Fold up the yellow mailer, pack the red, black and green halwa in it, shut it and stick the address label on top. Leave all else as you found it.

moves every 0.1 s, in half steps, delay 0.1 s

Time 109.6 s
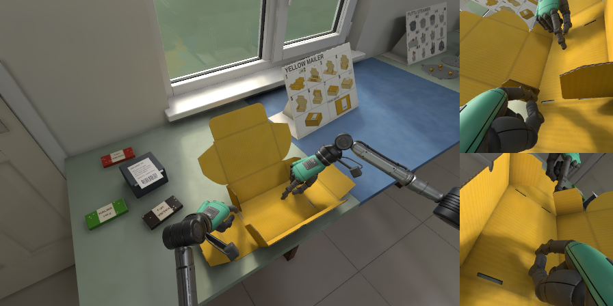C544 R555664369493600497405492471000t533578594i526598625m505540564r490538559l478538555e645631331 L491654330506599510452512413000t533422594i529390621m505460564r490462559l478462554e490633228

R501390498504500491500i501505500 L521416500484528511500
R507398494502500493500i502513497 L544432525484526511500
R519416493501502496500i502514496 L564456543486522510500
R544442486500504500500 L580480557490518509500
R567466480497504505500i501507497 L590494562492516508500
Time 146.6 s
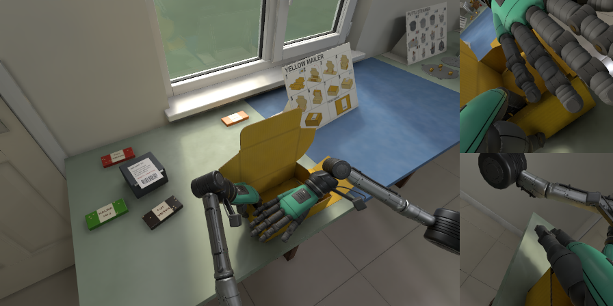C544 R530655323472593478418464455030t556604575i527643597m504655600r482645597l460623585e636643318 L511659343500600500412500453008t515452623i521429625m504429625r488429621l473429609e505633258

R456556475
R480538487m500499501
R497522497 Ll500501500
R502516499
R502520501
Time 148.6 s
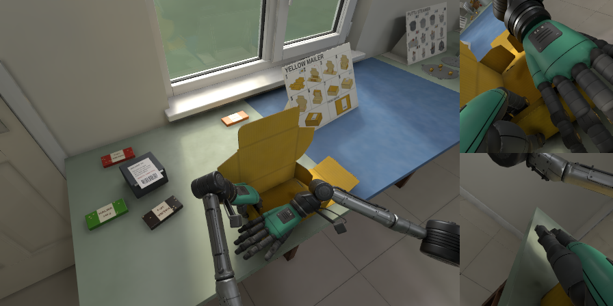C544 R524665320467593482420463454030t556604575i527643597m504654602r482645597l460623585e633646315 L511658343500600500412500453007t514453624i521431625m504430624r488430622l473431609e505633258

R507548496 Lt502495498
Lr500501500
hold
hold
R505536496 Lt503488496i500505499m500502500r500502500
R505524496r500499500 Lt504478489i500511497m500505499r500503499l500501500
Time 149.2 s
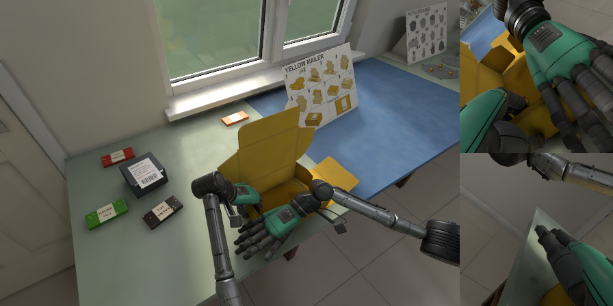C544 R524665320468593482419463454030t556604575i527643597m504654602r482645597l460623585e633646315 L511658343500600500412500453007t515453623i521431624m504430624r488431622l473431609e505633258

R505514496 Lt505473486i500513496m500506498r500504499
R505502496 Li499513496r500504499
R503492497r500501500 Lt504475487l500501500
R501484498l500499501
R502486499
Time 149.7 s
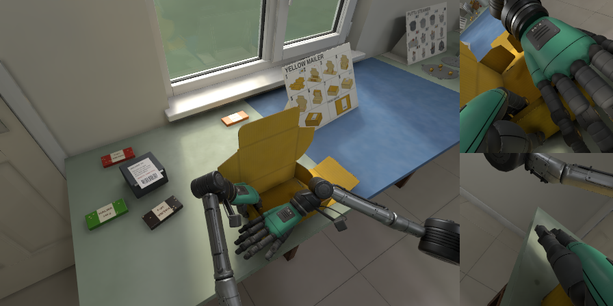C544 R524663320471593479418464455030t556604575i527643597m504654602r482645597l460622586e633646315 L511658343500600500411500454004t515451623i520432624m504432624r488432621l473432609e505633258

Rl500500499 Li500514496
R500498500l500501499
hold
Rl500501499
hold
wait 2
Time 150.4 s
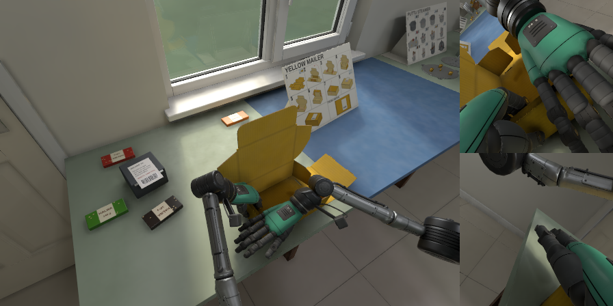C544 R524662320471593478418464455030t556604575i527643597m504654602r482645598l460623585e633645316 L511658344500600500411500453004t515450623i521432624m504432624r488432621l473432609e505633258

hold
L501500496
Lt503477487r500504499
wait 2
R498502501500496500500 Lt503479490i500513497l500499500
R496504501500492500500 Lt502483492i500511497m500504499r500503499
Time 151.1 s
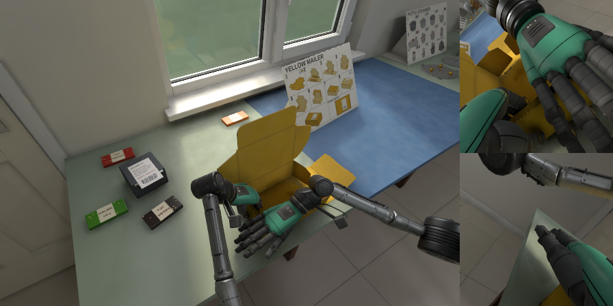C544 R524662320471593478419464454030t556604575i527643597m504654602r482645598l460623585e632645316 L511658343500600500412500453004t515451623i521432624m504432624r488433621l473432609e505634257

R496512501 Lt502485493i500510498m500503499
R498518501 Lt501487494i500509498m500502499
R500522500 Li500508498r500502500
R502526499 Lt501488495i500507498
R502532499 Lt501489496m500502500l500501500
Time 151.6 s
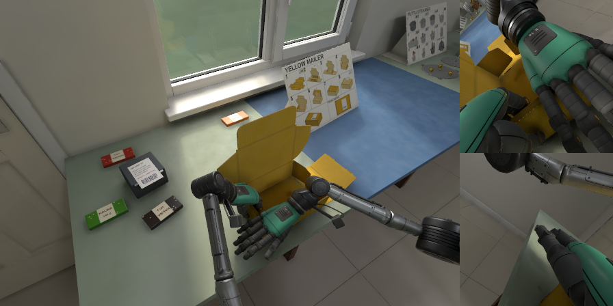C544 R524664320470593478420463452030t556604575i527643597m504654602r482645598l460623585e631645316 L511658343500600500412500453005t515451623i521432625m504431624r487433621l473432609e505633257

R504538499
R503538497 Li500506499
hold
hold
Lr500503499
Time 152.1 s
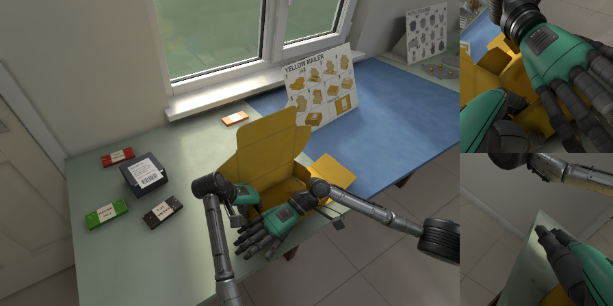C544 R524665320469593479421463451030t556604575i527643597m504654602r482645598l460623585e631645315 L511658343500600500412500453005t515452624i521431625m504431624r487433622l473432609e505633257

R503536497l500499501 Lt501492497i500506499
R503538497 Lt501493497i500505499m501501499
Lt501494497i500504499r501502499
R503540495 Lt501494498i500503499
R503542495l500499501 Lm500501500
R503544495 Lt501495498m499500500r500501500
R503546495
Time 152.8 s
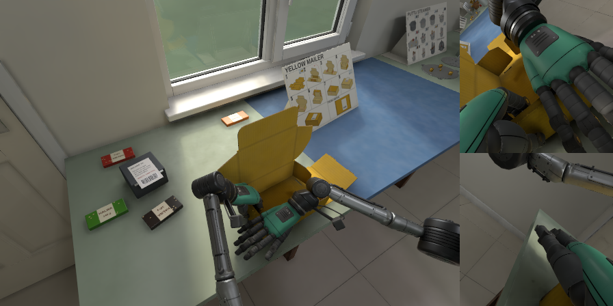C544 R524665321469593480421463451030t556604575i527643597m504654602r482645598l460622586e632645315 L511658343500600500412500453006t515452624i521431625m504431624r488433621l473432609e505634257

R503548495l500499501 Li500502500
hold
Lt502495499
Rl500500501
hold
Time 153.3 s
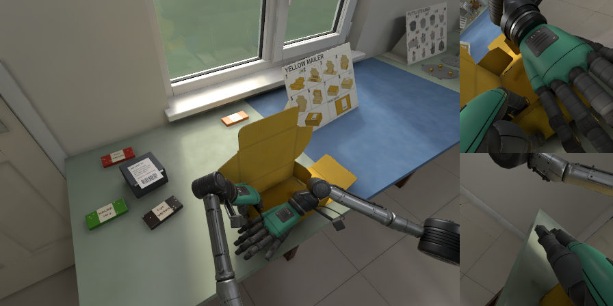C544 R524665321469593480421463451030t556604575i527643597m504654602r482645598l460622586e632645315 L511658343500600500412500453007t515453624i521431625m503431624r488432622l473432609e505634257

Rl499500500
Rl499501499
Lt502494498i499505499m501502500r500502499
R503524495 Lt501497499i500502500m500501500r500501500
R504484499492502492500l501499502 Lt500501500i501500500m499500500r500500501
R510446506l501498503 L498500501i500499500m499499500r500499500l500499500
R521416517494504502500l501499501e514480527 L502498499499500502500t500502500i500498500m500498500r500498500l500498500
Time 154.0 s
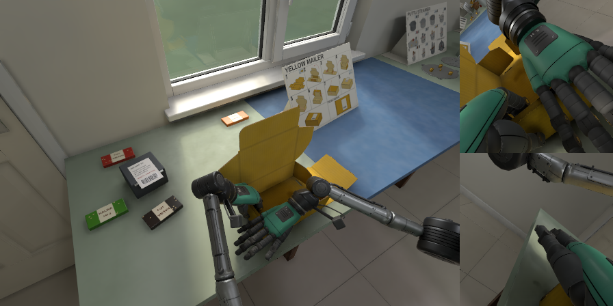C544 R524663321472593479420465452030t556604575i527643597m504654602r482645598l460623585e632644317 L511658343500600500412500453007t515453624i522430625m503431624r487432622l473432609e505634257

R540414531497504505500 L508498500t500502500i500497500m500497500r500497499l500497500
R555428543497502505500 L511498501499500502500t500503499i500497500m500496500r500497500l500496500
R564436553496502507500l500499501 L508498500499500502500t500514498i500492500m500491500r500492500l500491500
R570442560496502507500l499502497 L506500500499500502500t501521498i500487500m501486501r500488500l500488500
R575446560498500507500 L506500500499500502500t500529500i500483500m501482501r500484500l500484500
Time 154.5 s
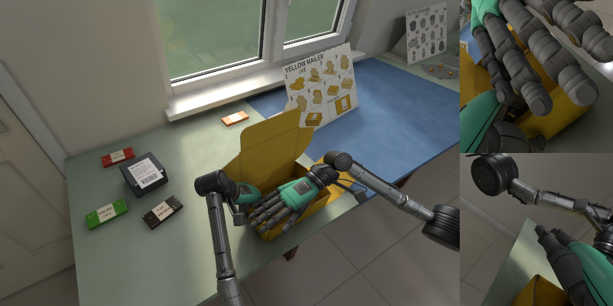C544 R537643331466591477421459455030t556604575i527643597m504654602r482645598l461620589e641640323 L512658343498600499411497454022t515461623i521424625m503423624r487426622l473425609e506634258

R575446560498500507500 L508500500499500502500t500527501i500482500m501481500r500482500l500484499
R575448562498500507500 L508498500499500502500t500519502m500487500r500488500
R575448562498502507500 L508500500499500502500t500510501i499495500m500495500r500495500l500496499
R577454562496502509500 L508500500499500502500i499501500m500501500r500501500l499500500
R578466564496500509500 L508500500499500502500i500503500m500503500r500503500l499501501
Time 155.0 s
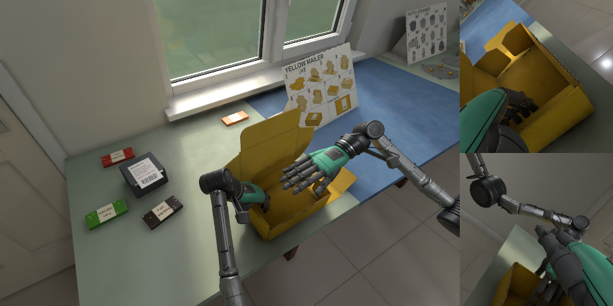C544 R556629347459588476423453457030t556604575i527643597m504654602r482645598l460620589e651635327 L514657343495600497412495453074t515493624i521404625m504403625r487407622l473408608e506634258

R578482566496502509500 L508498500499500502500i500504500m500504500r500504500l500503501
R579496569493504512500 L506498500499500502500i500504500m500504500r500505500l500503501
R582510571492504515500 L506498500499500502500i500504500m500505500l500501500
R580520573492504515500 L508498500499500502500i500505500m500505500
R580528573492504515500 L506508500m500505500l499497499
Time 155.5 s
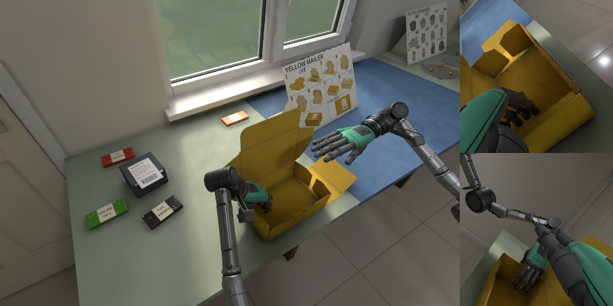C544 R576626365448581473429441461030t556604575i527643597m504654602r482645598l460620589e659634327 L516657343493600496412492454068t515493624i521410625m504409625r487413622l473413610e507634259

R580530573492504515500 L504524499
R582530573492504515500 L500534500
R582528573492504515500 L500536500
R563522557492504510500 L500528500
R531514529 L499524498499500502500
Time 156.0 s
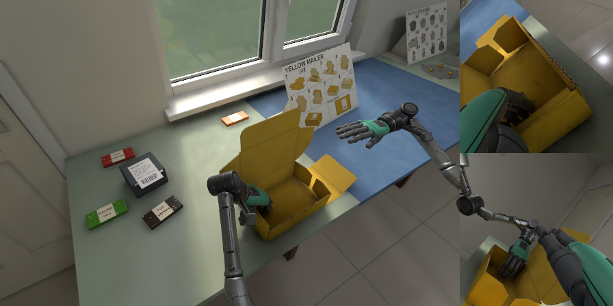C544 R597632383436570469437428469030t556604575i527643597m504654602r482645598l460620589e659628331 L517662343493600497412493454063t515493624i521414625m504414625r487413622l473412610e508635258

hold
R497504503501500498500
Lm500498501
Li500498501m500497501
hold
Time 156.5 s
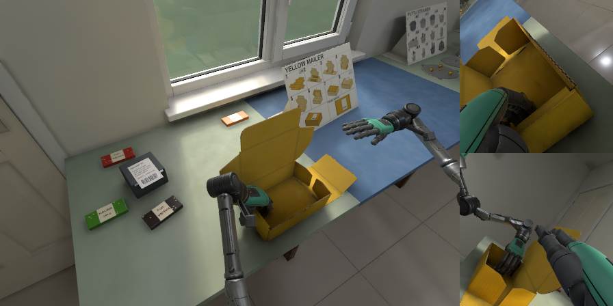C544 R599633385435570469437428470030t556604575i527643597m504654602r482645598l460620589e659627331 L517662343494600498412494454063t515493625i521415625m504415625r487413622l473412610e508635258

Li500497501
R495502505 Lm500496501
hold
Li500496500
hold
Lm499496501
Rl500503497 Li500496500
Rt510492504i499496505m500497503r500499500 Lm499495501
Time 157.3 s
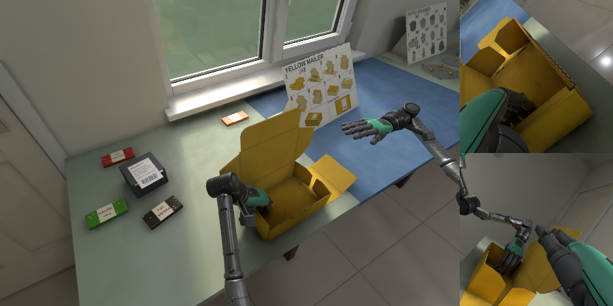C544 R599633385435570469437428470030t556604575i527643597m504654602r482645598l460621588e658627332 L517662343494600498412494454063t515493625i521414625m504414625r487413622l473412609e508635258

Rt522468520i497486515m500487511r501495505
Rt514438538i496476520m500473518r503485513l503495505 Li500495500
Rt481414546i496468522m500466517r504477517l507490511
Rt442412532m500466513r504475516l509488512
Rt448444515i498487506m500478506r502483509l508488509
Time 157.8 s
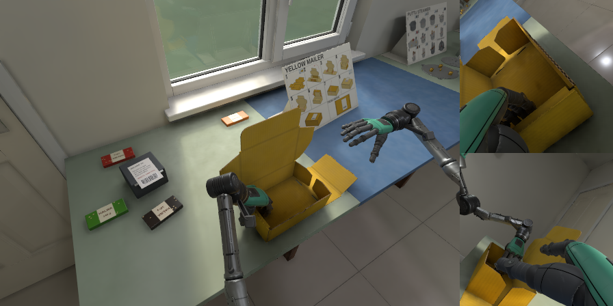C544 R599633385435570469437428470079t553520624i522609623m504618623r486622615l467613596e658627331 L517662343494600498412494454064t515493625i521414625m504414625r487413622l473411609e508635258

Rt464469500r501485506l505492506 Lm500495501
Rt486488497r501490504l503495503
R497508505t493500499i500498501m500496500r500490503l501498502
R492544517500506500500t497504500i500495501m500494500r500492501l501497502 Li500495500
R485580527500512500500
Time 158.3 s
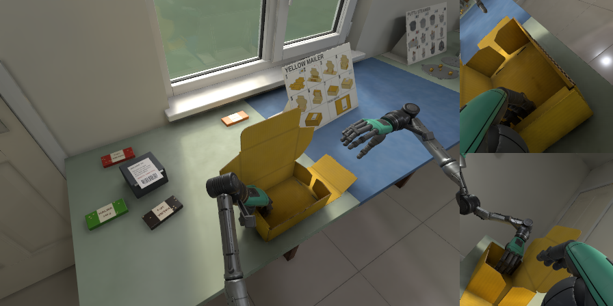C544 R598636387435570470437428471095t515493624i521603625m504604625r487604622l472603603e658627332 L517662343494600498412494454064t515493625i521414625m504414625r487413622l473411609e508635258

R474590518499510502500m500499500r500495500l500497502 Lm499495501
R461574500499502502500t500506501i500497500m500498500l500497502
R452548484499492502500t500501500i500498500m500497500 Lm499494501
R446522476499488502500
R440508471499486502500t500497500 Li500495500
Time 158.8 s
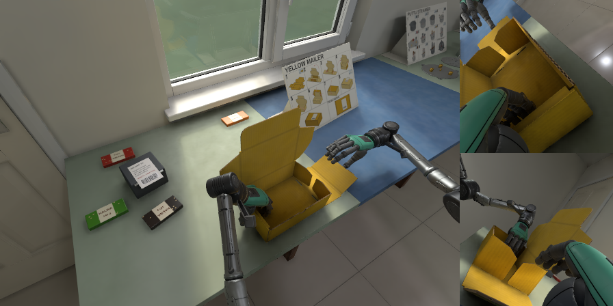C544 R588652385433567469439426471087t515497624i521598625m504599625r487599622l472599605e650630331 L517662343494600498412494454064t515493625i521414625m504413625r487413622l473411609e508635258

R442504470498484501500t500498500
R457502481500486500500
R473500491500490500500
R484490496
R487478497e506500500
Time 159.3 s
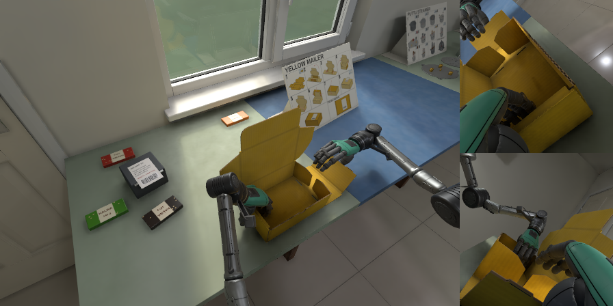C544 R578651380436567462443426465089t515494624i521598625m504599625r487599622l472599605e643629332 L517662343494600498412494454064t515493625i521414625m504413625r487413622l473411609e508635258

R488470495497500503500t500501500
R486466494496500507500
R481466493493500512500t500504501
R477464492490500515500
R472466487489500520500t500507501
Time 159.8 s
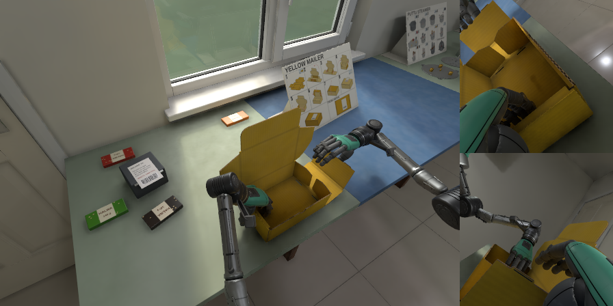C544 R575641378432561459448421469093t515490623i521598625m504598625r487599622l472599605e644631331 L517662343494600498412494454064t515493625i521414625m504414625r487413622l473411609e508635258

R469472486487500520500t500508502
R469482486485500523500t500509502 Li501494500
R469490486485500523500 Lm500494501
R469498484485500521500
R469500486486498518500
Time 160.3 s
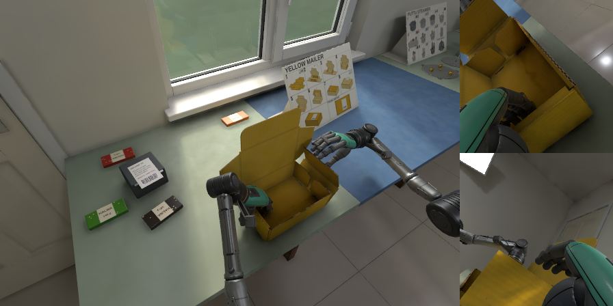C544 R568634374423543454463410477081t515503626i521598625m504598625r487599622l472599605e640635328 L517662343494600498412494453064t515493625i521414625m504413625r487413622l472411609e508635258

R474506488488500518500t500495499 Ll500499500
R479510491490500517500t500492498
R488512495492500510500t500490498
R494506500495500505500t500491498
Ll500501500
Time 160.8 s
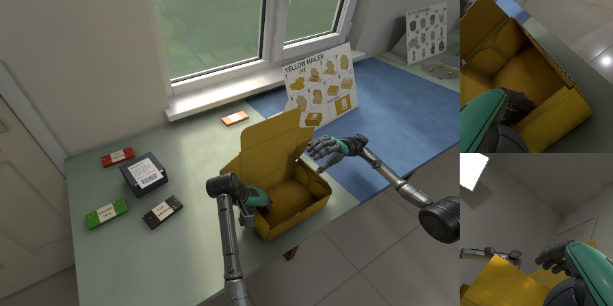C544 R564634371419531451473405484088t515495624i521598625m504598625r487599622l472599605e636637326 L516662343494600498412494453065t515493625i521413625m504413625r487413622l472410609e508635258

Rt500497500 Li500495500m499495501
hold
R499504504t500505501i500498500m500497500r500498500
R499508504t500512501i500492500m500492500r500492500l501496502
R498510507t500514500i500488500m500487500r500488500l501492503
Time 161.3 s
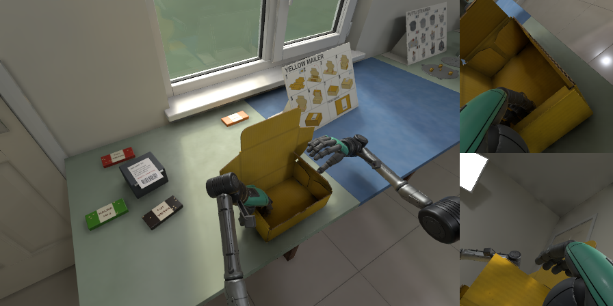C544 R564635371419531451473405484085t515495624i521596625m504595625r487597622l472598606e636636326 L517662343494600498412494453065t515493625i521413625m504413625r487413622l473411609e508635258

R498510507t500513500i500488500m500488500r500488500l501492503
R498510507t500512500i500489500m500489500r500488500l500491502
R498510507t500506500i500495500m500495500r500495500l500492501
R498508507t500505500i500496500m500496500r500495500l500493501
R498508507501500498500t500504500r500498500l500496500
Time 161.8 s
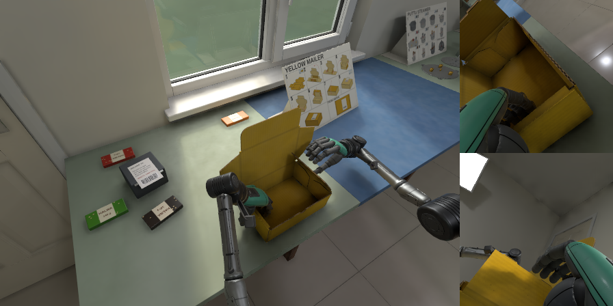C544 R564637373419531451474405484057t516509624i521581625m504581625r488582622l473584609e635635327 L517662343494600498412494454064t515493625i521413625m504413625r487413622l473411609e508635258

R495508505504500493500t499501500i500499500m499500500
R493508504508500485500t499505500i500497500m500499500 Lm499495502
R490506503513500480500t500508500i500495500m500497500
R490508501515500473500t500509500
R491510498518500468500t499500500i501502500m499500500
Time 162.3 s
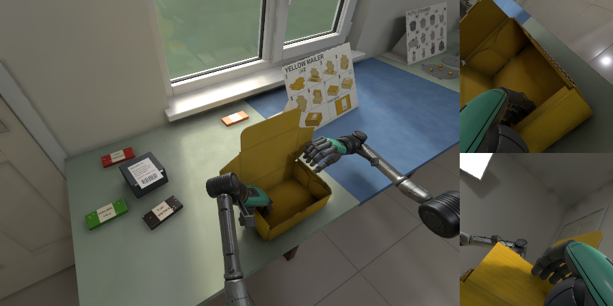C544 R563639373424547454460412476046t516516624i520576625m504578625r488580622l473582609e636634328 L517662343494600498412494454064t515493625i521414625m504414625r487413622l473411609e508635258

R491510498520500468500t499497500m500502500
R491512498518500468500t499495500
R492510500518502468500e523492508
R491510498520502468500t500499500
R491510498520500468500
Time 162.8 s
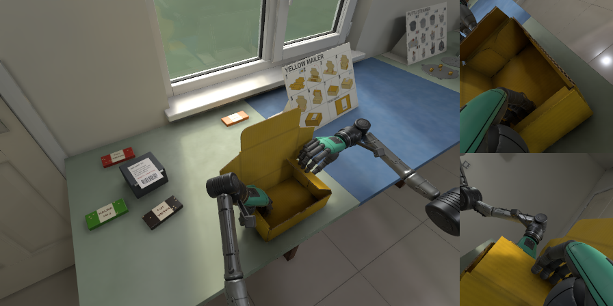C544 R561642372442574466437433462052t515513624i521580625m504581625r488580622l473582609e642632330 L517662343494600498412494454064t515493625i521414625m504414625r487413622l473411609e508635258

R489512497518500466500m500499500
R489512497518500466500m500498500
R489514497520500468500
R489516499520500468500
R489518499520500468500m500498501
